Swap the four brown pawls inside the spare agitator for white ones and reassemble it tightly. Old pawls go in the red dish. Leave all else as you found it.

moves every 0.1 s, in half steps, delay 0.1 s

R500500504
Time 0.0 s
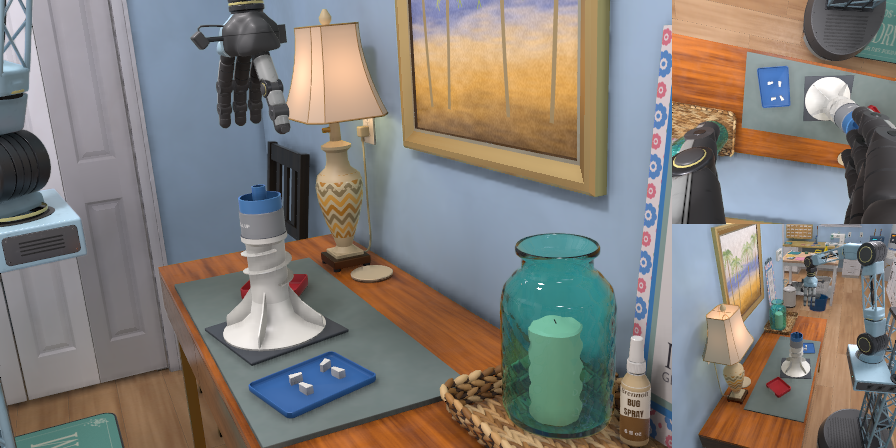C516 R464538560500600500451500587152t500408676i530590678m500590678r470590678e353436598

R497502510500508500500t500503500i500496500m500496500r500496500
R496506517500520500500t500507500i500493500m500493500r500493500
R494510528500538500500t500510500i500491500m500491500r500491500
R492514540500558500500t500510499i500490499m500490499r500490499
R489516549500572500500t500502501i500499500m500499500r500499500
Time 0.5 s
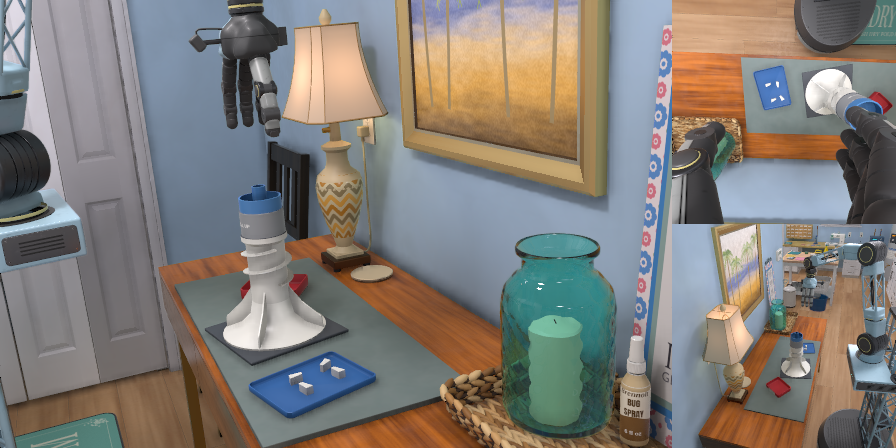C516 R464539563500600500469500595141t500416677i530581679m500581679r470581679e353436599

R488516552500576500500t500512504i500494502m500494502r500494502
R490516551500574500500t500498500i500498500m500498500r500498500
R489518549501574502500t500501498
R491518549501574502500t500499498
R489518549500574500500t500502499
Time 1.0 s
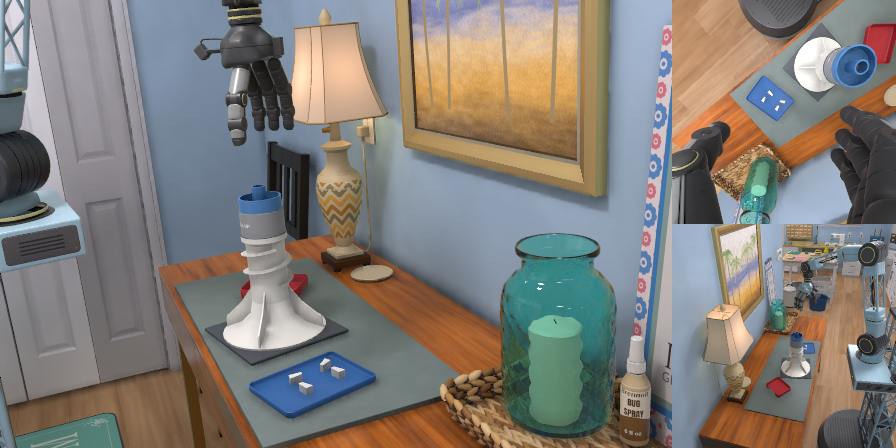C516 R461544576500600500536500593132t500420677i530576679m500576679r470576679e350435603

R490516551500576500500t500515502i500492501m500492501r500492501
R488516552500576500500t500500499i500500499m500500499r500500499
R490516551500574500500t500498499i500501500m500501500r500501500
R489518549500574500500
R489518549500574500500
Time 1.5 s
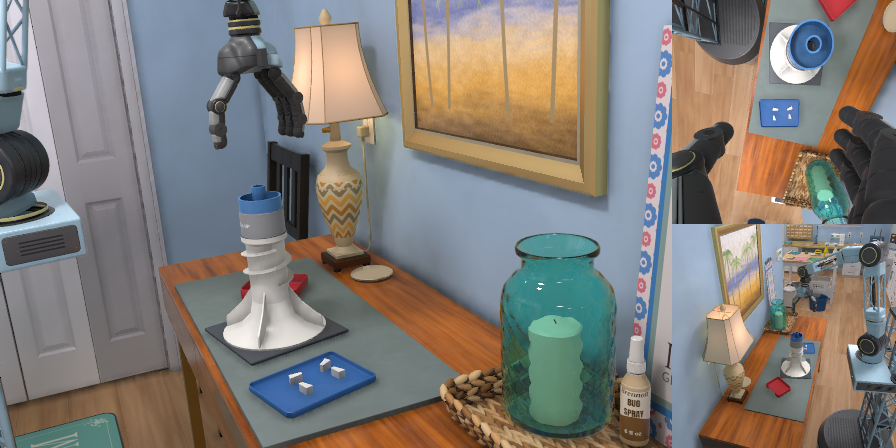C516 R459548588500600500587500549128t500424677i530575678m500575678r470575678e349435606

R489518549500574500500
R489518549500576500500
R487518550500576500500
R490516551500574500500
R490516551500574500500
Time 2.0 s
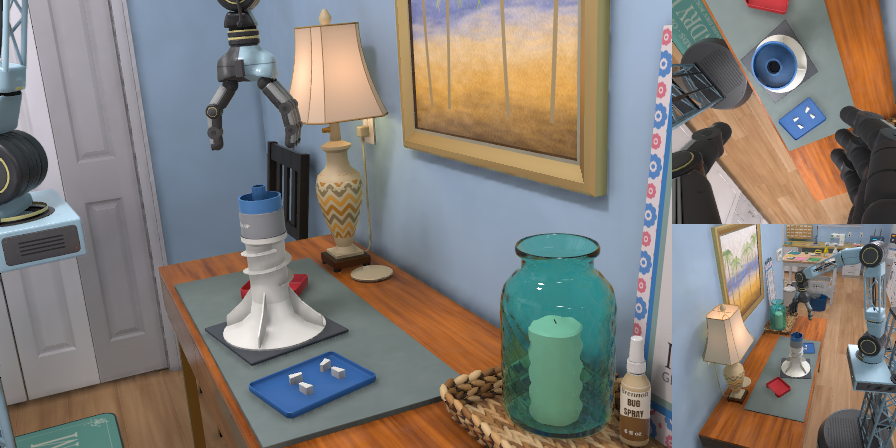C516 R456552599500600500599500489130t500422676i530575678m500575678r470575678e347435609

R489518549502574499500
R489518549502572499500
R488518547500572500500
R491522544500574500500
R492524540500574500500
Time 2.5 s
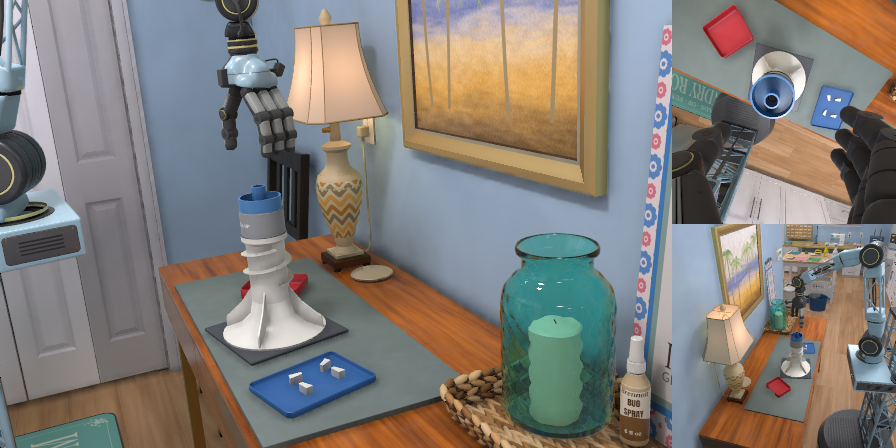C516 R454556612500600500566500425130t500422676i530575678m500575678r470575678e347435611

R492528535500576500500
R493534531500578500500
R494538524500572500500
R496530512500554500500
R498520505500534500500
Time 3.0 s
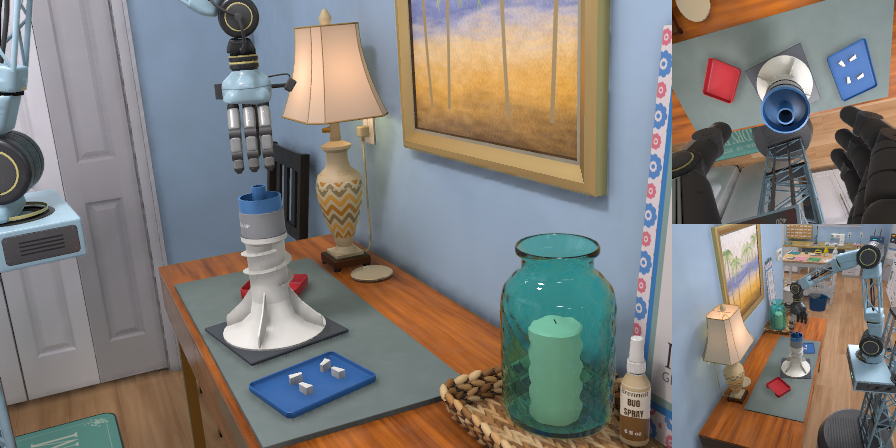C516 R452564620500600500505500400130t500422676i530575678m500575678r470575678e350435614

R499512503500516500500
hold
hold
hold
hold
hold
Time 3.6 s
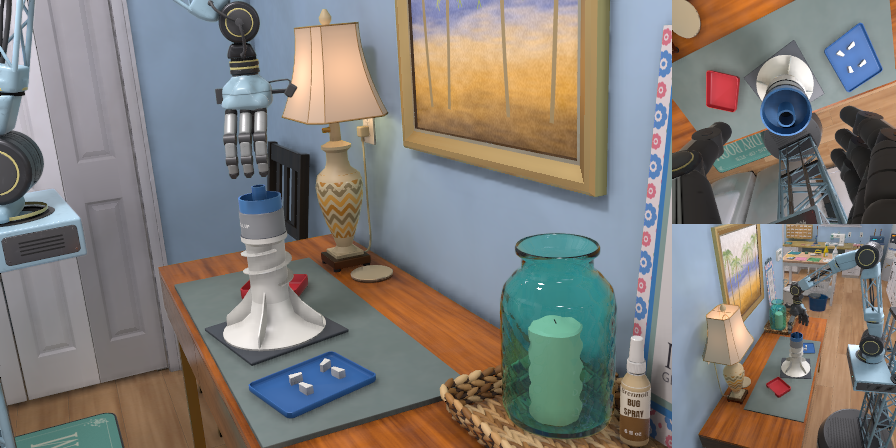C516 R452566620500600500494500400130t500422676i530575678m500575678r470575678e352435614

R498502505
hold
R498502507
R498502505
hold
Rt500501500i500501500m500501500r500501500
R499510503t500504500i500497500m500497500r500497500
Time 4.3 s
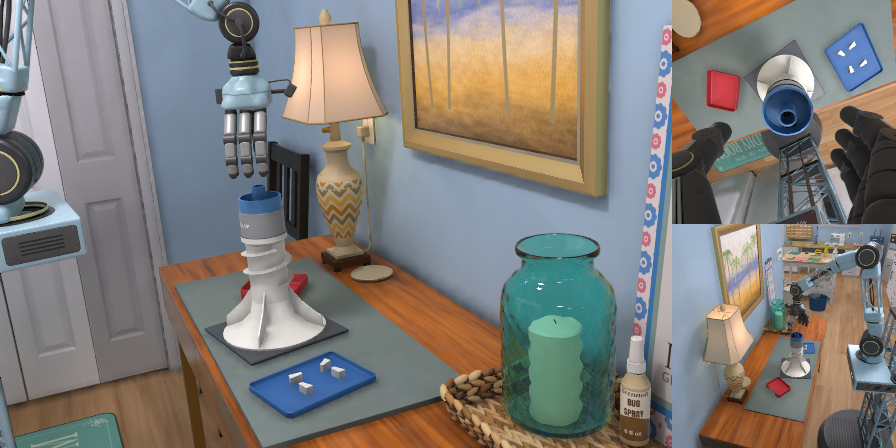C516 R452566620500600500495500400130t500422676i530575678m500575678r470575678e352435614

R500522500t500505500i500495500m500495500r500495500
R501544497i500496500m500496500r500496500e547512488
R500566496i500496500m500496500r500496500
R500584496t500502500i500496500m500496500r500496500
R498592501t500502500i500496500m500496500r500496500
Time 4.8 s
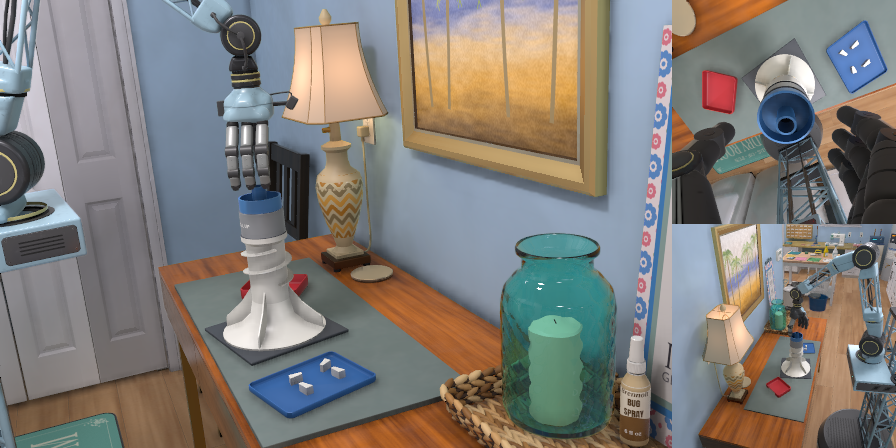C516 R452575619500600500495500400121t500427676i530571678m500571678r470571678e357437614

R499586503499500498500t500503500i500497500m500497500r500497500
R497578503t500503500i500498500m500498500
R499558503t500506500i500495500m500495500r500495500
R497536503t500509500i500492500m500492500r500492500
R499516503t500510500i500490500m500490500r500490500
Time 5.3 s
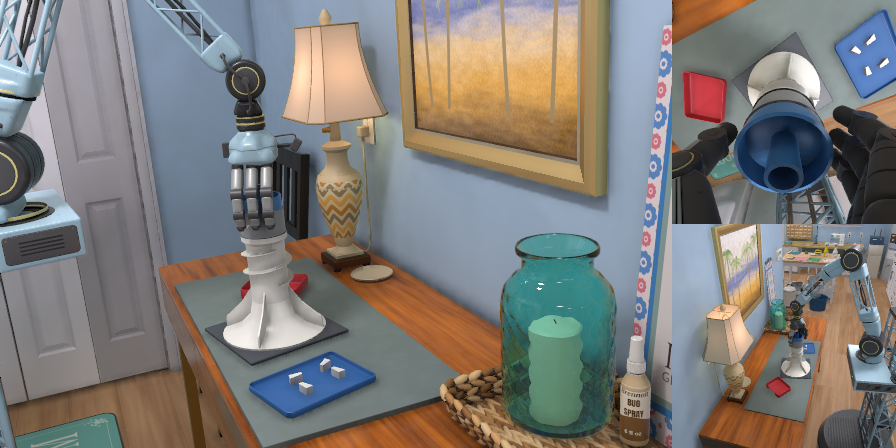C516 R452595619500600500495500400112t500431676i530566678m500566678r470566678e370442616

R497506503t500509500i500489500m500489500r500489500
R500502504t500507500i500489500m500489500r500489500
Rt500506500i500489500m500489500r500488500
Rt500494500i500489500m500501500r500488500
Rt500503500i500498500m500497500r500498500
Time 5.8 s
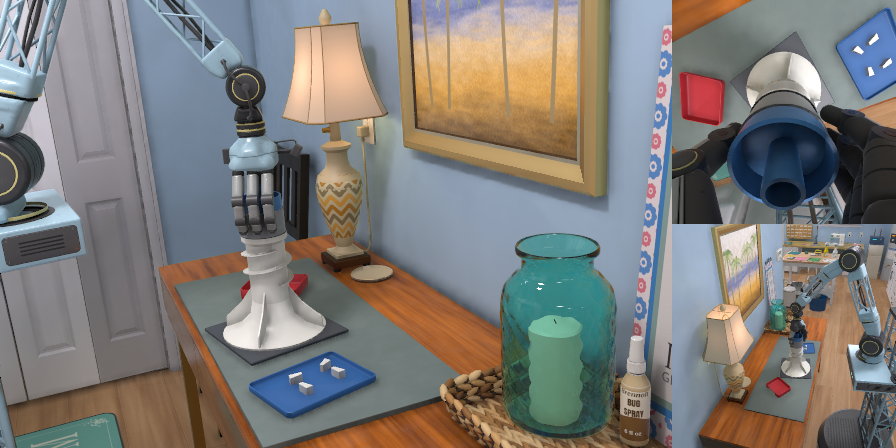C516 R452597618500600500495500400090t500441676i530550678m500554678r470550678e372442616

Rt500519499i500494499m500489499r500494499
Rt500534495i500486498m500481498r500488498
Rt500535494i500483497m500479497r500486497
Rt500538492i500478496m500473496r500481496
Rm500472496
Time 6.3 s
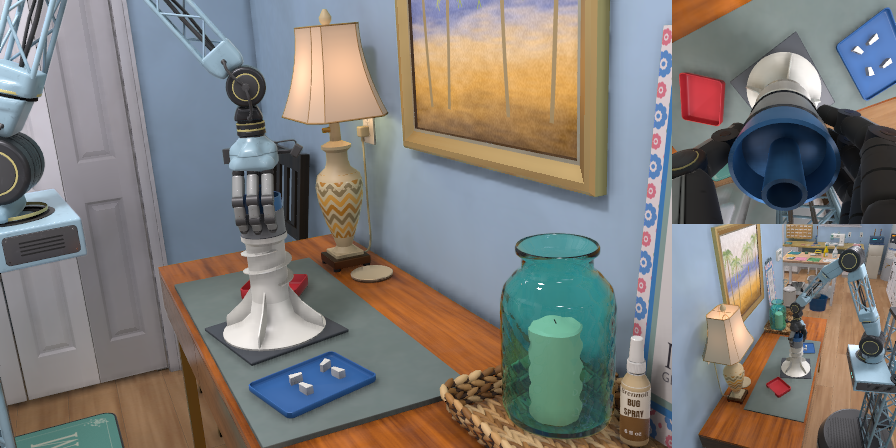C516 R452597619500600500494500400087t500444676i530547678m500554678r470544678e372442617

Ri500478496r500481497
Rr500482497
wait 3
R499498503
hold
hold
R499494503
R499490503
R499482503
R499482503
R499482503
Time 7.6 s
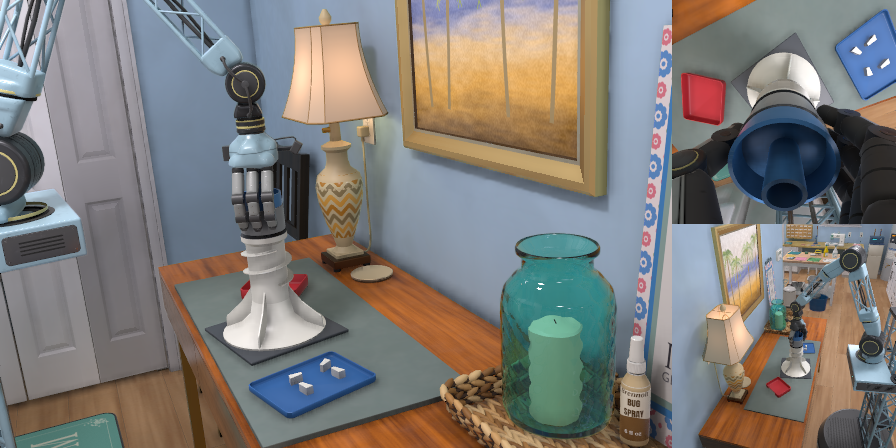C516 R452595619500600500494500400086t500444676i530546678m500554678r470544678e370441616

R497482503
R497484503
R499488503
hold
hold
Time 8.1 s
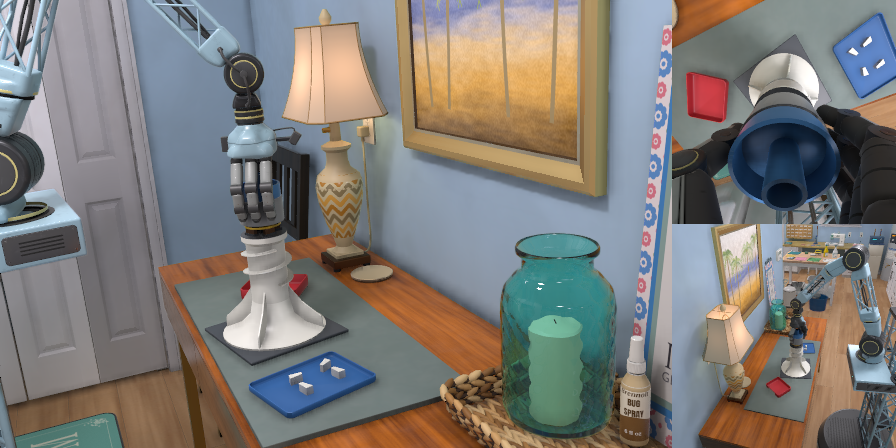C516 R452591619500600500495500400086t500444676i530546678m500554678r470544678e367440616

hold
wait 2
R498502505
hold
hold
R499502503
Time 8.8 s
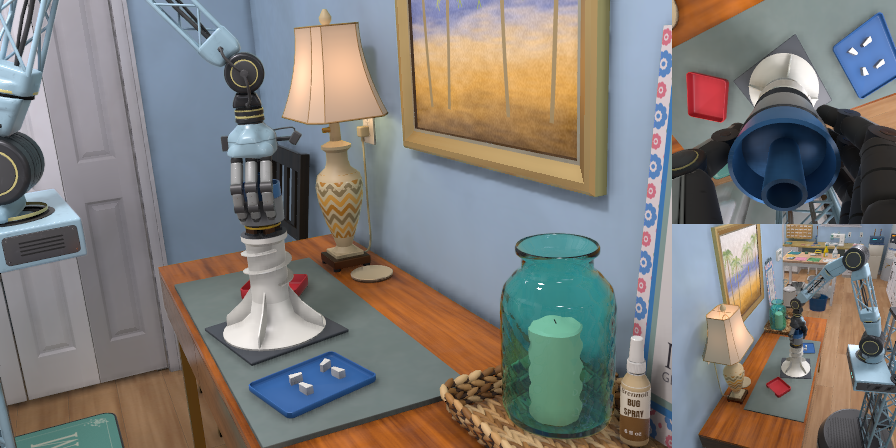C516 R452591619500600500495500400086t500444676i530546678m500554678r470544678e367440616

hold
R499500503
R497492503
R498480505
R494466511500498500500
R489458521500496500500
R476458544498492501500
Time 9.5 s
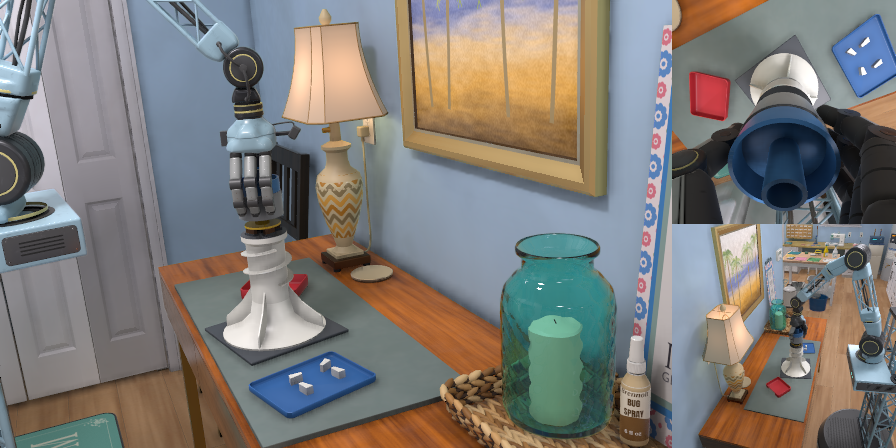C516 R452587619500600500495500400086t500444676i530546678m500554678r470544678e364439616

R463470566498486501500
R452494587500482500500
R444520599500480500500
R443544602500478500500
R446562598501476502500
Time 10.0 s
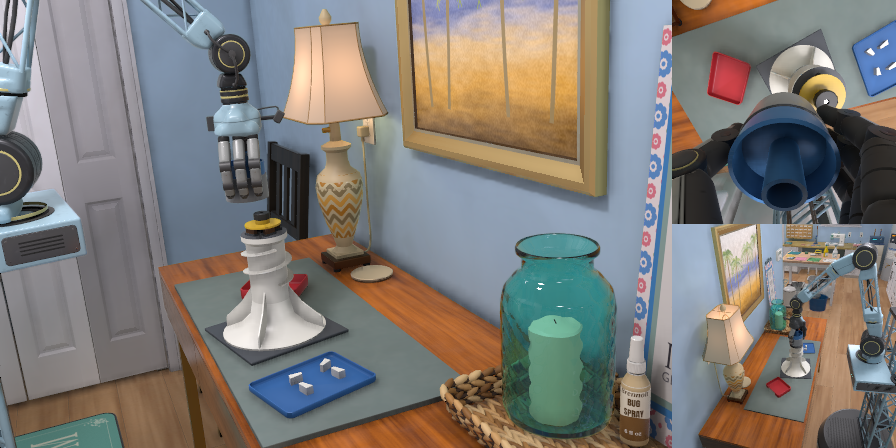C516 R442582636501600500508500400086t500444676i530546678m500554678r470544678e355437618

R448572593501476502500
R448576593501476502500e553518525
R447578594500476500500e556522528
R446578592500478500500
R448578591502478499500
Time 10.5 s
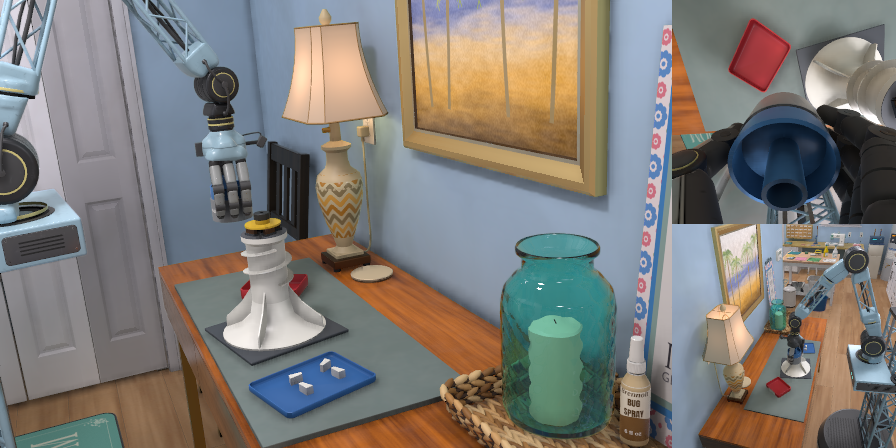C516 R428600661500600499529499404086t500444676i530546678m500554678r470544678e365441629

R448578591502478499500
R448578591502476499500
R448578593500476500500
R448578593500476500500
R448578591503478501500
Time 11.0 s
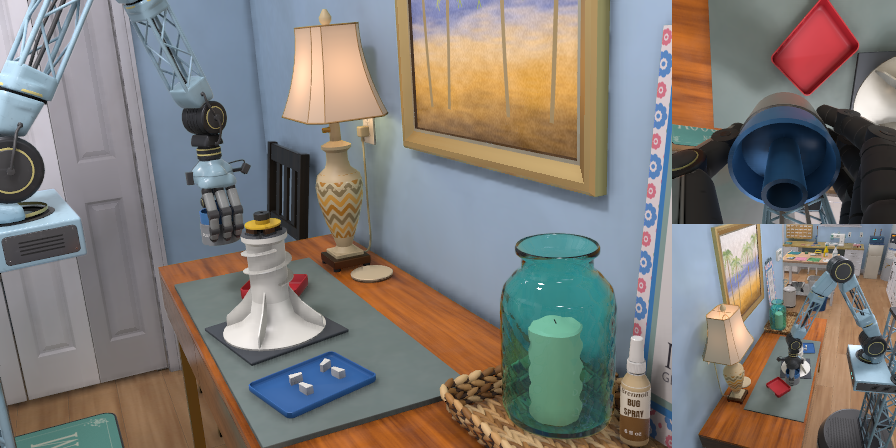C516 R415620685500600499549499413086t500444676i530546678m500554678r470544678e375450649

R451580588503478501500
R454580580502478499500
R462576568502478499500
R470570550502482499500
R483556528500488500500e536532514
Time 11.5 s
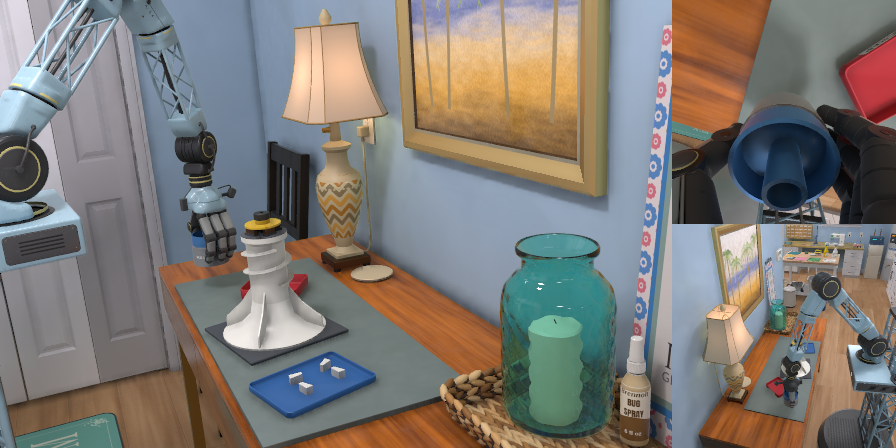C516 R403641706500600500566500425086t500444676i530546678m500554678r470544678e379465674

R494538511500492500500e535520497
R499524503
R498518501
R497524503
R497530503
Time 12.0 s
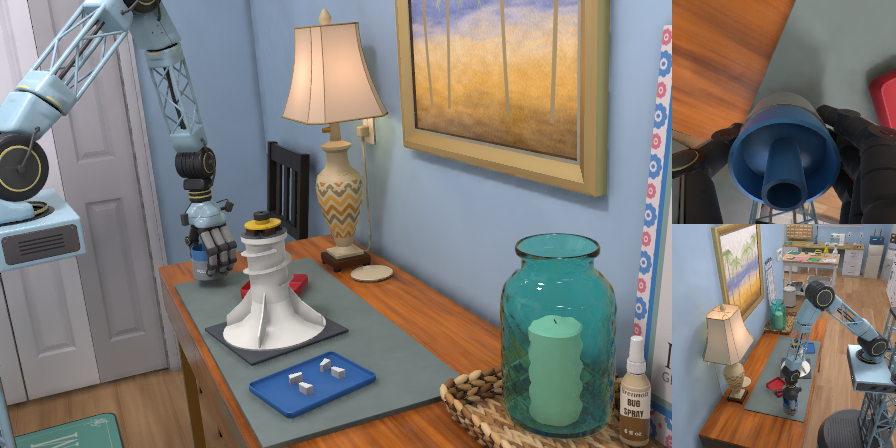C516 R401650710500600500571500429086t500444676i530546678m500554678r470544678e382473682

R499530503
R500524500
R500516500502500499500
R500510500
hold
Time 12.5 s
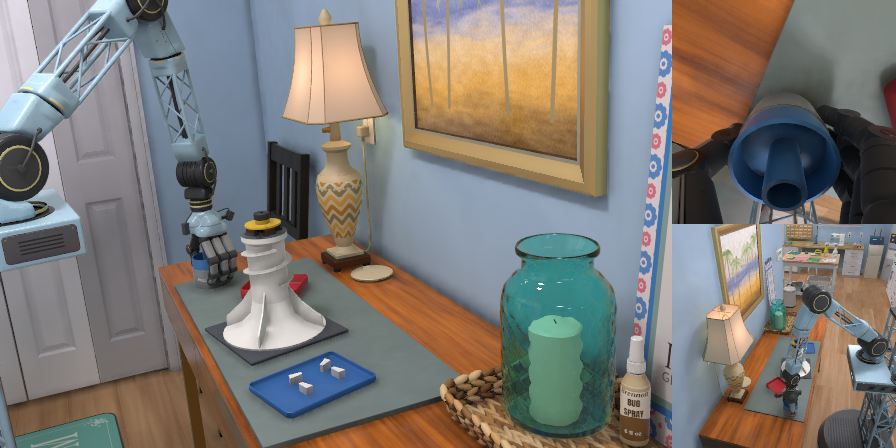C516 R400656710500600500571500429086t500444676i530546678m500554678r470544678e383477685

hold
R499508503
hold
Rt500530496i500485498m500477498r500488499
Rt500524499i500493501m500482500r500498501
Rt500503506i500524504m500499504r500530503
Rt500477505i500559492m500518504r500555496
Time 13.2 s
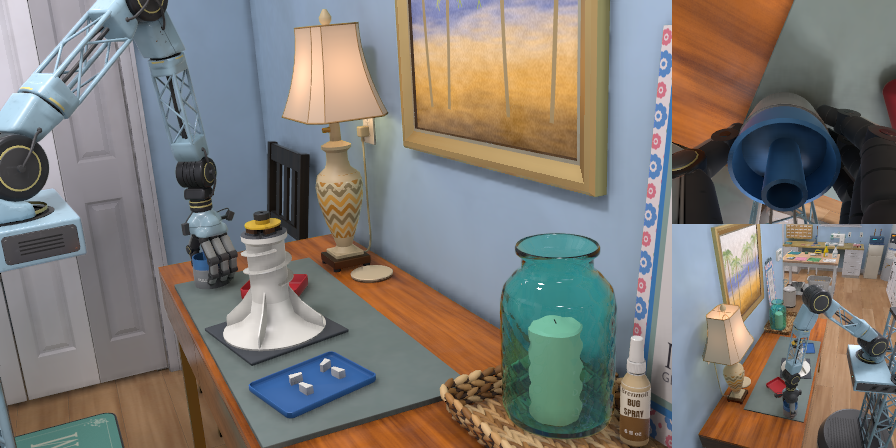C516 R401656710500600500571500429087t500444676i530547678m500554678r470544678e383477686

Rt500465500i500565484m500534499r500569481
Ri500550478r500544483
Ri500522486m500518496r500521487
Rt500491497i500512490r500513490
Rt500493497
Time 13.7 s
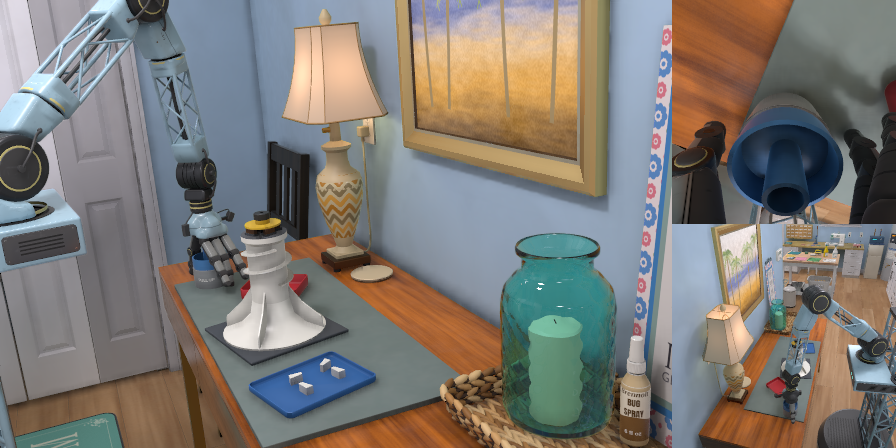C516 R401657710500600500571500429149t500414679i530616664m500587679r470615665e384478686

R498500501t500498499m500499500
R498488501t500503499m500495500
R501472502t500508500m500492500
R501444502t500510499m500490499
R501418497498502501500t500510499m500490499
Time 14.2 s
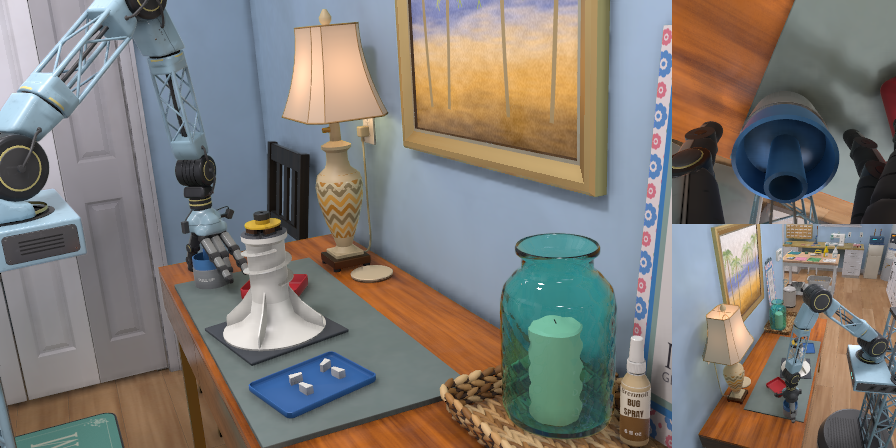C516 R401654710500600501571500429148t500413677i530624657m500584679r470625657e383475684

R507402484498510501500t500509499m500490499e493420393
R518402469500522500500t500507500m500495500e492420385
R534414444500538500500t500506500m500495500e494428384
R543428423498550501500t500507500m500493501
R552442407499560503500t500507499m500490500
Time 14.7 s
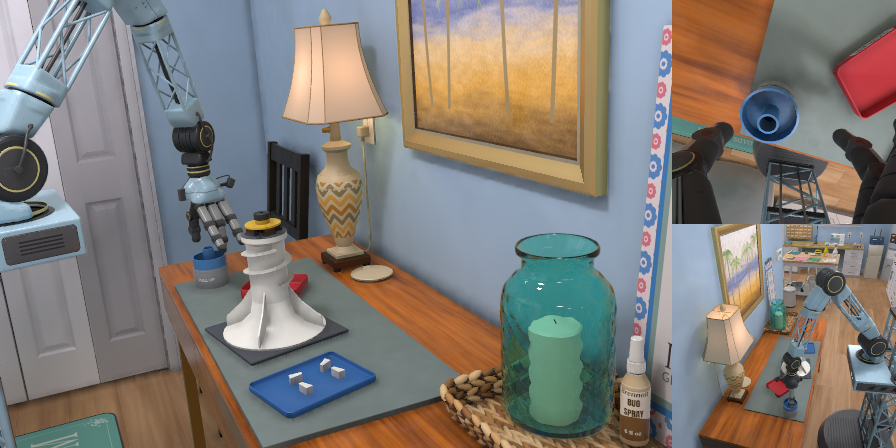C516 R405630703501600501559500419123t500426676i530624657m500572678r470625657e376458665

R556448401501566502500t500508500m500489500
R559448398500568500500t500507500m500489500
R559448398497568499500t500507500m500489500
R557448398498568501500t500507500m500489500e486470415
R557448398498566501500t500508500m500489500e488474419
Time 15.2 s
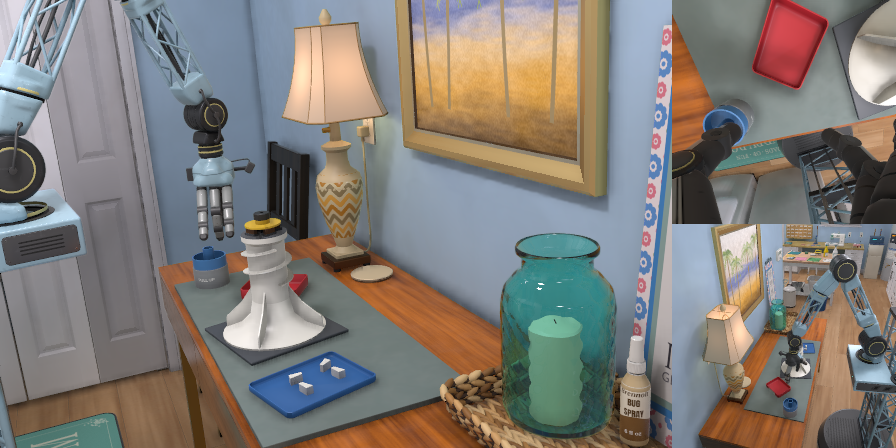C516 R420615676500600501504501400097t500436676i530624657m500556678r470625657e370447645

R561448397498566501500t500509500m500489500e488478430
R561448397497566499500t500509500m500489500e489482440
R559448399497568499500t500509500m500488500
R559448398498568501500t500509500m500489500
R559448398498566501500t500510500m500495500
